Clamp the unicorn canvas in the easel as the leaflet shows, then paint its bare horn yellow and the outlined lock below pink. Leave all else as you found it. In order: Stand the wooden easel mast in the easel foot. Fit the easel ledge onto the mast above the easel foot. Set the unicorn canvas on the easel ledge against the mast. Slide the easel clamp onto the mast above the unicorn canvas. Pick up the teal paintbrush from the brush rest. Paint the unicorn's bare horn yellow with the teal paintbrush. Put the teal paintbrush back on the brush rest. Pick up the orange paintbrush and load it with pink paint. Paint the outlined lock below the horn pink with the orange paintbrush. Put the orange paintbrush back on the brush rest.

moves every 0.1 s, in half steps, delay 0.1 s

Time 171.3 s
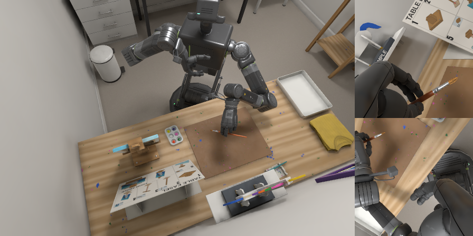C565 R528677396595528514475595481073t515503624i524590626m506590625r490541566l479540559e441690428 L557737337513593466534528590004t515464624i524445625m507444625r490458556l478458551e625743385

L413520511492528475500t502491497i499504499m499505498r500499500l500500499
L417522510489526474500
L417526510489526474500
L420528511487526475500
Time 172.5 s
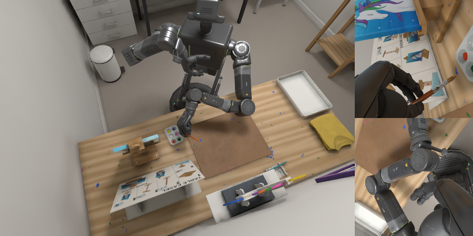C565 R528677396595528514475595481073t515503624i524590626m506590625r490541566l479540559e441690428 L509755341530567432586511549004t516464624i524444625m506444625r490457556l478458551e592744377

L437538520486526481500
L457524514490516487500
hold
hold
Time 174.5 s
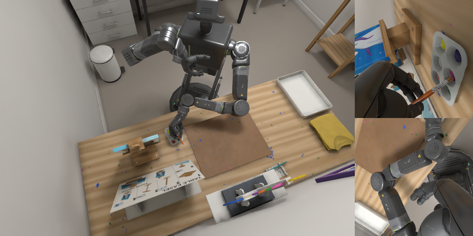C565 R528677396595528514475595481073t515503624i524590626m506590625r490541566l479540559e441690428 L499769343526558423595498531004t516464624i524445625m507444625r490457556l478458551e586747378

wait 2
R502496503 L499480503e496486493
R500494504 L496462505499500498500e488476488
R501492506 L485448509494502494500
R501492506 L473444517487506489500
R501492506500502500500 L461442521482508485500
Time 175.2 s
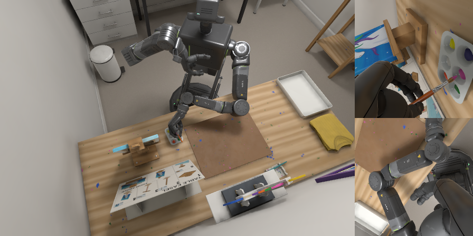C565 R528676397595528514475595481073t515503624i524590626m506590625r490541566l479540559e441690428 L498763344527557422595497530004t516464624i524445625m507444625r490457556l478458551e584744377

R500492504 L456444524478510483500
R500490504 L453446526474512481500
R501490506498500501500 L451448527472514477500
R503488505 L453448526472514477500
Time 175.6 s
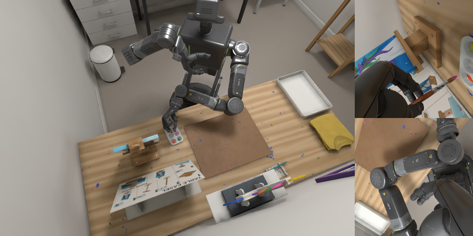C565 R528675397595528513475595482073t515503624i524590626m506590625r490541566l479540559e441689428 L489752348527542413596490525004t516464624i524445625m507444625r490457556l478458551e574737376

R503488505 L456450524473514479500
R503488505500502500500 L461452521473514479500
R503490505 L463454520473514479500e465456505
R502490503 L465456516473514479500
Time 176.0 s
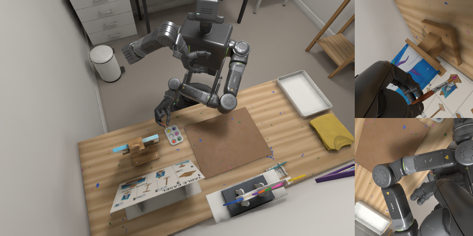C565 R528673398595529513474595481073t515503624i524590626m506590625r490541566l479540559e442687428 L479741352523520405596478518004t516464624i524445625m507444625r490457556l478458551e564730377

R502492503501500502500 L464458515473516479500
R504494502 L467462511475516478500
R504494502 L468460505473514479500
R504494502 L469462503473514479500
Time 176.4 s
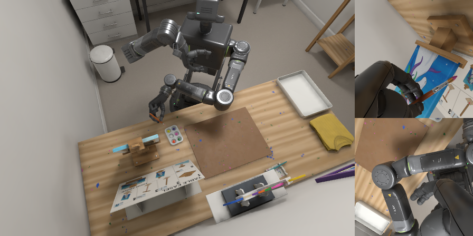C565 R528671398595529513473595482073t515503624i524590626m506590625r490541566l479540559e442685428 L471732354514499401593466514004t516464624i524445625m507444625r490457556l478458551e558722377

L468464498473514479500
R502496503499500503500 L468466494475516478500
R502498503 L468466489475516478500
R503498505 L467468485475516478500
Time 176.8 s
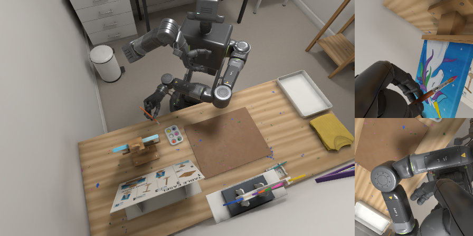C565 R528671398595530513473595482073t515503624i524590626m506590625r490541566l479540559e442685428 L464724354502479402588455512004t516464624i524445625m507444625r490457556l478458551e555715378

R503500505 L466470479473514479500
L467472473475514478500
R502502503 L469476468475514478500e497470502
L477482455480512482500e504476500
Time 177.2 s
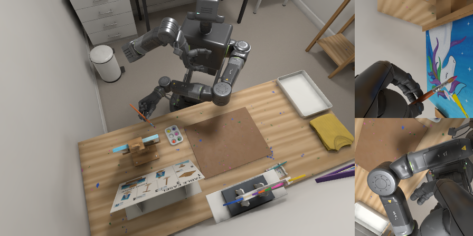C565 R528671399595530512472594482073t515503624i524590626m506590625r490541566l479540559e442685429 L456718350488462408581443513004t516464624i524445625m507444625r490457556l478458551e554709379

L485490448484510486500e508488498
L496494463490506492500e510496497
hold
hold
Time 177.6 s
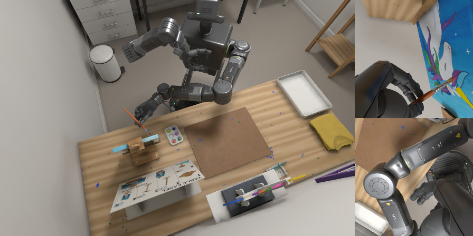C565 R529671399595530512472594482073t515503624i524590626m506590625r490541566l479540559e442685429 L452716341478453414576437515004t516464624i524445625m507444625r490457556l478458551e555706379

hold
hold
hold
L505498492501500502500
L505498485502500503500
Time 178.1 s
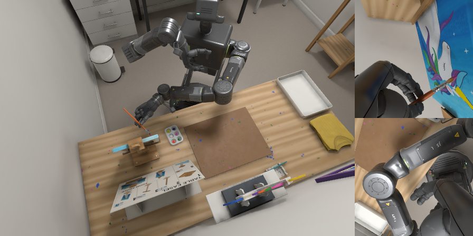C565 R528671399595530512472594482073t515503624i524590626m506590625r490541566l479540559e442685429 L452716341477453415576436515004t516464624i524445625m507444625r490457556l478458551e555706379

L507498484
L504498491
L499494494
L494490494
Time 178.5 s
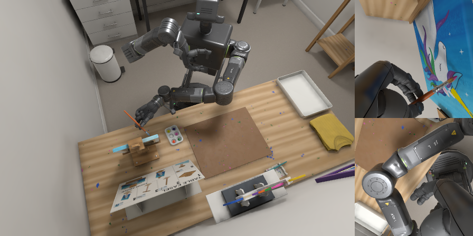C565 R529671399595530512472594482073t515503624i524590626m506590625r490541566l479540559e442685429 L453716338478454414577437514004t516464624i524445625m507444625r490457556l478458551e556707378

L491488494
L493486492
L495484491
L496484493
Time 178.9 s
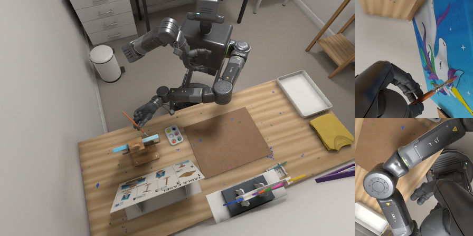C565 R528671399595530512472594482073t515503624i524590626m506590625r490541566l479540559e442685429 L451714336478454414577437514004t516464624i524445625m507444625r490457556l478458551e554706379

L495484496
L497486499e498504501
L498490504e497514499
L499496510e497518499
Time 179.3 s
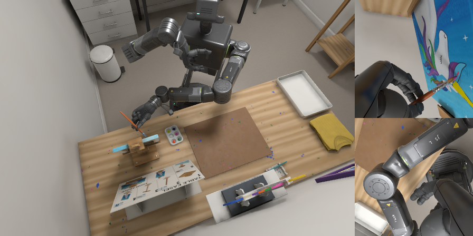C565 R528671399595530512472594482073t515503624i524590626m506590625r490541566l479540559e442685429 L449711335478454414577437514004t516464624i524445625m507444625r490457556l478458551e554705379

L498494513e496516500
L498494513t501491498i499504499m499505498e498516501
L510506513e507528496
L521518515498500501500
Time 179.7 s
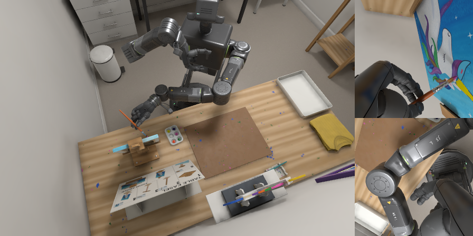C565 R528671399595530512472594482073t515503624i524590626m506590625r490541566l479540559e442685429 L449711337478454414577437514004t516464624i524444625m507444625r490457556l478458551e553709379

L529526517
L528524516
L519514512
hold
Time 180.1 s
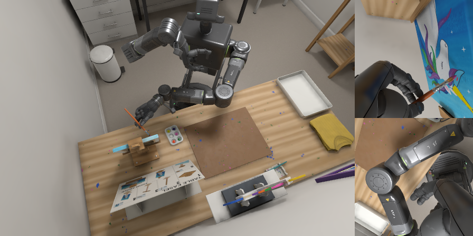C565 R529671399595530512472594482073t515503624i524590626m506590625r490541566l479540559e442685429 L453715340478453414577438514004t516464625i524444626m506445625r490457556l478458551e557713377

hold
hold
L504500495
L506502491
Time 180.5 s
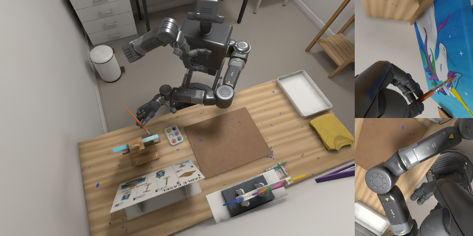C565 R528671399595530512472594482073t515503624i524590626m506590625r490541566l479540559e442685429 L454716340478453414577438514004t516464625i524444626m506445625r490457556l478458551e558714377

L506500487
L500496488
L492494491
L487494494
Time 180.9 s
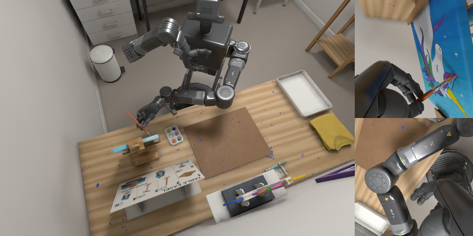C565 R529671399595530512472594482073t515503624i524590626m506590625r490541566l479540559e442685429 L454717337478453414577438515004t516464625i524444626m506445625r490457556l478458551e558714377

L485490495
L487488494
L489484493
L490484495
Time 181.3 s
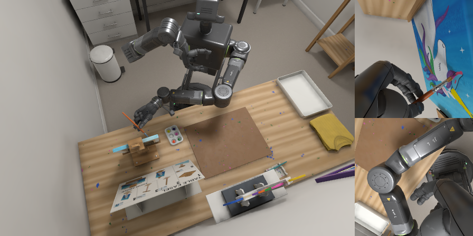C565 R528671399595530512472594482073t515503624i524590626m506590625r490541566l479540559e442685429 L451715336478453414577438514004t516464625i524444626m506445625r490457556l478458551e555714378

L491482494
L494482494
L499478494
L501478497
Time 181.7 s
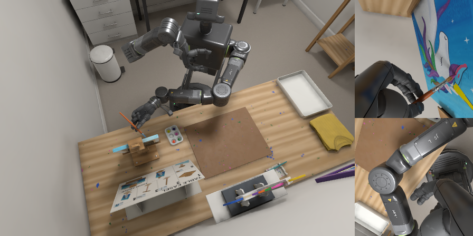C565 R528671399595530512472594482073t515503624i524590626m506590625r490541566l479540559e442685429 L449712334478453414577438515004t516464625i524444626m506445625r490457556l478458551e553712379

L500486504
L500494512
L498496515
L496492512
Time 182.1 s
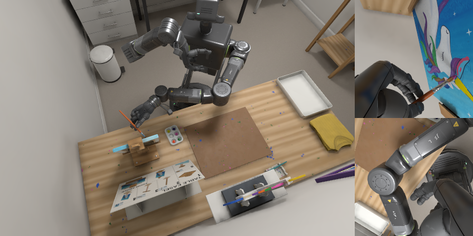C565 R529671399595530512472594482073t515503624i524590626m506590625r490541566l479540559e442685429 L449710335478453414577438514004t516464625i524444626m506445625r490457556l478458551e553711379

L496492509
hold
hold
hold
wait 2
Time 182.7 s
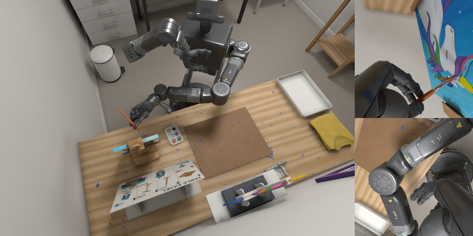C565 R528671399595530512472594482073t515503624i524590626m506590625r490541566l479540559e442685429 L448709336478453414577438514004t516464625i524444626m506445625r490457556l478458551e552710380

L504498500
hold
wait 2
L513508511
L525520518
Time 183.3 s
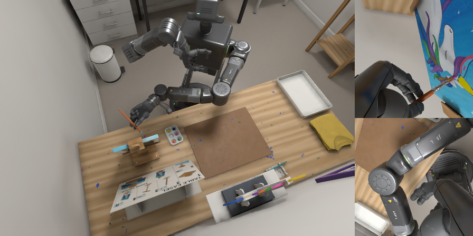C565 R528671399595530512472594482073t515503624i524590626m506590625r490541566l479540559e442685429 L448710336478453414577438514004t516464625i524444626m506445625r490457556l478458551e552710380

L533530520
L531528516t500491496m500504498
L523520507
L512510497
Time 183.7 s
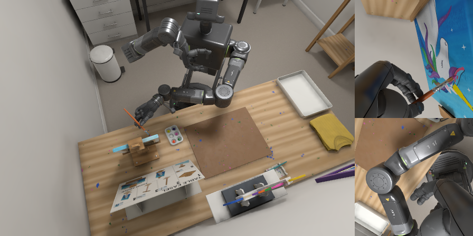C565 R529671399595530512472594482073t515503624i524590626m506590625r490541566l479540559e442685429 L453715340478453414577438514004t516464624i524444626m506445625r490457556l478458551e557714377

L504500488
L500494488
L495490491
L491488494
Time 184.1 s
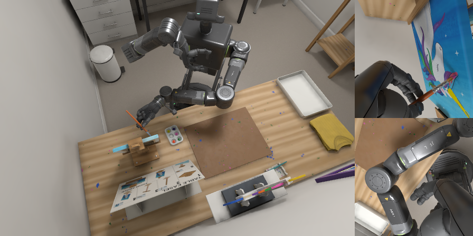C565 R528671399595530512472594482073t515503624i524590626m506590625r490541566l479540559e442685429 L454716338478453414577438514004t516464624i524444626m506445625r490457556l478458551e558714377

L491484494
L494484494
L495484496
L495484496e492484502
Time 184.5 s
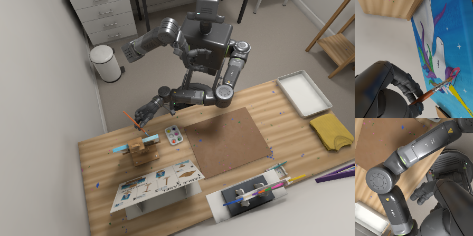C565 R528671399595530512472594482073t515503624i524590626m506590625r490541566l479540559e442685429 L452714336478453414577438514004t516464624i524444626m506445625r490457556l478458551e557713378

L495482496e490484503
L495484496
L494484494
L493486497
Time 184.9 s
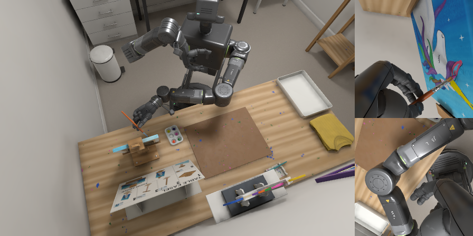C565 R529671399595530512472594482073t515503624i524590626m506590625r490541566l479540559e442685429 L451711335478453414577438515004t516464624i524444626m506445625r490457556l478458551e555711378

L496488505
L500494512
L499494514
L497492514
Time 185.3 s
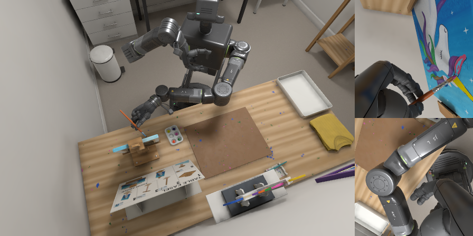C565 R528671399595530512472594482073t515503624i524590626m506590625r490541566l479540559e442685429 L450709335478453414577438514004t516464624i524444626m506445625r490457556l478458551e554710379

hold
hold
hold
L510512505
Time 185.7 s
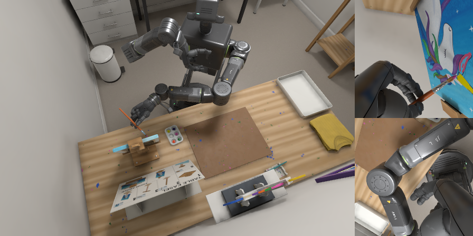C565 R528671399595530512472594482073t515503624i524590626m506590625r490541566l479540559e442685429 L449709337478453414577438514004t516464624i524444626m506445625r490457556l478458551e553709379

L518526510
L523536514
L523530514500500500500
L518522506
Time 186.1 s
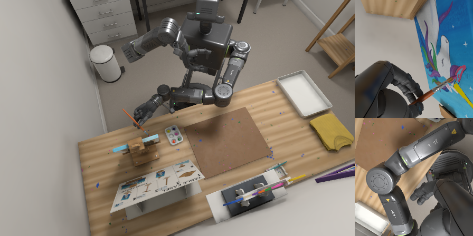C565 R528671399595530512472594482073t515503624i524590626m506590625r490541566l479540559e442685429 L452714339478453414577438514004t516464624i524444626m506445625r490457556l478458551e555712378

L511510495
L504500488
L500494488
L494490490
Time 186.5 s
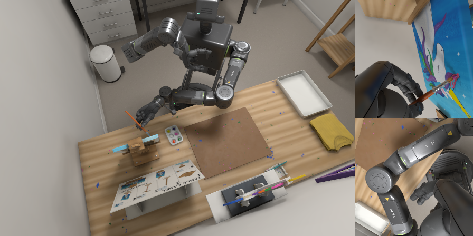C565 R529671399595530512472594482073t515503624i524590626m506590625r490541566l479540559e442685429 L453717338478453414577437514004t516464624i524444626m506445625r490457556l478458551e557714377

L491488494
L490486495
L492486495
L494484494
